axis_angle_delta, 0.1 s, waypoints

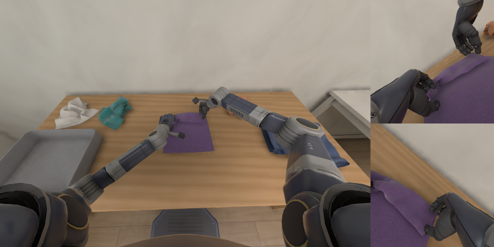R 633 -109 850, -11 8 -99, 98 14 -10, 34, tips 15 22 124, 21 71 125, 4 71 125, -13 72 122, -28 74 109. L 573 73 834, 44 -13 -89, -89 6 -45, 29, tips 15 -24 124, 21 -69 125, 4 -69 126, -13 -69 122, -28 -71 109. Base. Head 0 52. Camera 110 0 1427, 62 0 -79, 0 -100 0

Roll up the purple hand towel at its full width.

right position: -0.2 0.6 -1.8; rotation: 0.67 -0.41 0.62 0.2; gripper: 3.5; thumb: 0.0 0.0 0.0; index: 0.0 0.0 0.0; middle: 0.0 0.0 0.0; ring: 0.0 0.0 0.0; little: 0.0 -0.1 0.1
left position: 0.0 0.0 -0.1; thumb: 0.0 0.0 0.0; index: -0.1 0.2 0.0; middle: 0.0 -0.2 0.0; ring: 0.0 0.0 0.0; little: 0.0 0.0 0.0
base: 0.0 0.0 0.0
head: 0.1 0.0
